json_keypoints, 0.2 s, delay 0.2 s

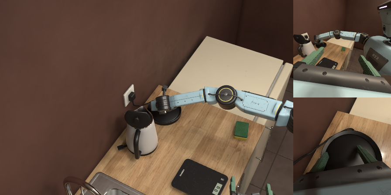R 501 -694 32, -10 -59 -80, -99 17 0, 89. L 396 46 417, -37 -90 -25, -90 41 -16, 110. Camera 864 627 1619, -14 -66 -74, -97 25 -4
{"right": {"points": [512.9, -623.8, 127.9, 555.0, -703.4, 31.6, 447.1, -685.3, 31.6]}, "left": {"points": [440.6, 153.1, 446.6, 338.1, 72.6, 406.1, 454.6, 18.8, 427.0]}}

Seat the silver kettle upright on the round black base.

{"right": {"points": [497.7, -606.3, 160.2, 539.0, -684.4, 64.6, 438.7, -672.0, 64.5]}, "left": {"points": [440.9, 152.5, 446.6, 338.4, 72.1, 406.1, 454.9, 18.2, 426.9]}}
